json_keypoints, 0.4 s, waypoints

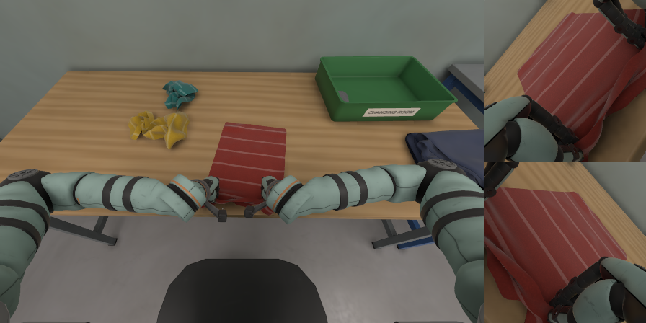R 357 -70 17, -10 2 -99, 99 5 -10, 0, tips 14 34 105, 19 43 106, 4 43 105. L 356 84 17, -10 0 -99, -98 20 10, 0, tips 14 -33 105, 18 -43 106, 3 -40 105. Base. Head 0 48. Camera 147 0 534, 55 0 -84, 0 -100 0
{"right": {"points": [368.4, -72.9, 136.6, 346.7, -70.9, 18.2, 366.6, -69.8, 16.3], "thumb": [13.9, 33.8, 105.1], "index": [18.9, 43.1, 105.7], "middle": [4.2, 42.5, 104.8]}, "left": {"points": [367.6, 83.7, 136.3, 345.7, 85.7, 17.9, 365.3, 81.8, 15.9], "thumb": [13.9, -33.4, 105.1], "index": [18.0, -43.4, 105.8], "middle": [3.4, -39.8, 105.1]}, "base": [0.0, 0.0, 0.000], "head": [-0.001, 0.839]}

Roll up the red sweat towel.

{"right": {"points": [361.6, -72.2, 135.1, 327.1, -72.8, 16.9, 381.6, -69.9, 13.6], "thumb": [12.6, 13.5, 103.7], "index": [17.6, 64.9, 105.2], "middle": [3.4, 62.6, 104.6]}, "left": {"points": [359.4, 84.2, 133.6, 326.6, 90.1, 15.2, 379.5, 79.4, 12.3], "thumb": [12.1, -13.7, 104.1], "index": [17.1, -65.3, 104.9], "middle": [4.1, -60.0, 105.0]}, "base": [0.0, -0.1, 0.000], "head": [-0.002, 0.839]}
